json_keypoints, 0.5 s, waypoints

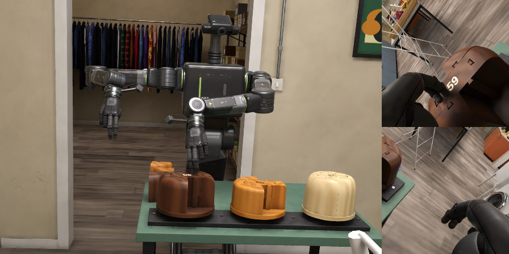R 419 -420 263, 0 0 -100, 100 0 0, 70, tips 15 4 125, 24 89 126, 7 89 125, -9 40 66, -22 39 60. L 552 -108 183, 4 19 -98, -99 15 -2, 67, tips 15 -6 125, 24 -89 125, 6 -86 126, -10 -42 58, -22 -42 53. Base. Camera 2022 -219 623, -98 6 -20, 5 100 5
{"right": {"points": [419.4, -419.4, 382.7, 374.1, -419.4, 262.9, 463.7, -419.7, 262.5], "thumb": [14.8, 4.2, 124.6], "index": [24.1, 89.1, 125.6], "middle": [6.8, 88.7, 125.1], "ring": [-9.5, 40.2, 66.0], "little": [-21.7, 38.9, 59.8]}, "left": {"points": [546.4, -130.3, 300.8, 508.8, -101.1, 182.3, 594.6, -114.0, 183.8], "thumb": [15.1, -5.5, 124.6], "index": [24.1, -88.7, 125.5], "middle": [6.5, -86.0, 125.6], "ring": [-9.9, -41.9, 58.1], "little": [-22.3, -41.7, 53.2]}, "base": [0.0, 0.0, 0.000]}

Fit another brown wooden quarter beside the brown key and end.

{"right": {"points": [419.7, -399.9, 397.7, 375.2, -400.1, 277.7, 464.1, -400.8, 277.6], "thumb": [14.8, 4.5, 124.6], "index": [24.1, 88.9, 125.7], "middle": [6.8, 89.5, 126.0], "ring": [-9.6, 39.5, 65.4], "little": [-21.5, 38.9, 59.9]}, "left": {"points": [540.3, -108.0, 321.6, 502.2, -77.4, 203.5, 588.9, -90.1, 204.8], "thumb": [15.1, -4.5, 124.5], "index": [24.1, -87.7, 125.5], "middle": [6.5, -87.9, 125.5], "ring": [-9.9, -39.9, 65.1], "little": [-21.7, -39.8, 58.8]}, "base": [0.1, -0.1, 0.000]}
